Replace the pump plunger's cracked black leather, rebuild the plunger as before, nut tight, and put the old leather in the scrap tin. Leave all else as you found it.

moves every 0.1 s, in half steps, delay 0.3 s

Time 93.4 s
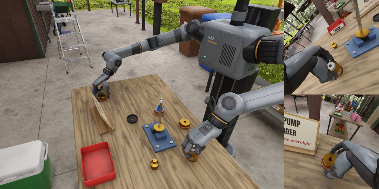C535 R441654459512594468402505478037t517511624i527583625m506544575r487540567e517604547 L549640357500600501587499549038t516480623i526425625m506426624r486458556e652551362

Li501511498m499513496
Rt500505500i500493500r500500499 Li501511498m499513496
Rt501515498i499482498m500500497r500500497 Li501510498m499513496
Rt502526495i498472494 Li501510498m499513496
Rt502527494i498472494m500500497r500500497 Li501511498m499513496
R502498501t503529493i498470492m500500497r500500497 Lt502475493i501511498m499513495
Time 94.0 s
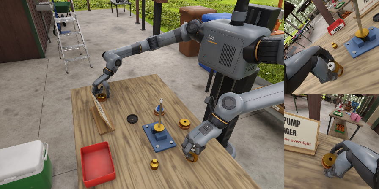C535 R441654459512594468402505478033t517513624i527582625m506544575r487540566e517604547 L549640357500600501587499549038t516480623i526425625m506426624r486458556e652551362

R500484500m500500497r500500497 Li501511498m499513495
R500466500m500500497r500500497 Li501511498m499513495
R500436500t507529494m500500497r500500497 Lt502473493i501512498m499514496
R505414497e492476506 Lt502472492i501513497m499515495
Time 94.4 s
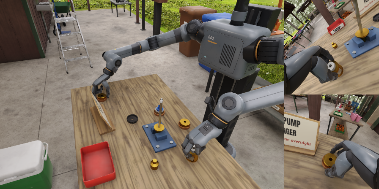C535 R441654458512594468402505478031t515515623i527580625m506544571r487540563e517604547 L549640357500600501587499549038t516480623i526425625m506426624r486458556e652551362

R516404488m500500497r500501497 Li501513498m499515495
R530410475 Li501512498m499515495
R545420462t507529493m500500497 Lt503473493i501512498m499515496
R557430451500498500500r500501499 Lt503474493i501512498m499515496
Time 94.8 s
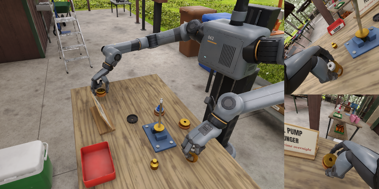C535 R441642458512594468402505479031t514515623i527580625m506544568r487540559e516600548 L549640357500600501587499549038t515480623i526425625m506426624r486458556e652551362

R567440441 Li501512498m499514495
R573446437500498500500 Lt503476493i501511498m499514495
R575450435500496500500e487494463 Lt503477494i501510498m499513495
R575452435 Li501510498m499513496
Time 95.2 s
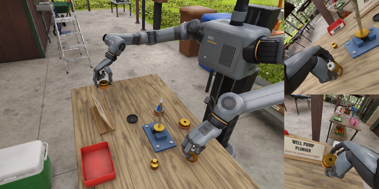C535 R451624449512594468403505478031t515515623i527580625m506544564r487542557e513594546 L549640357500600501587499549038t515480623i526425625m506426624r486458556e652551362

R576452433 Lt503476494i501510498m499513496
R576450433500498500500 Lt503475493i501511498m499514496
R577452436500496500500 Lt503474493i501512498m499514496
R577452436e490488437 Lt503473493i501512498m499514495
